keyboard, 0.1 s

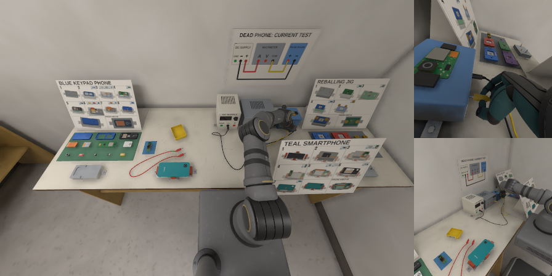R 491 702 560, 4 89 46, 91 16 -39, 1, tips 9 29 90, 16 46 91, 5 38 52. Base. Camera 735, 0 82 57, 100 0 0

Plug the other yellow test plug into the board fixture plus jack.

> x1
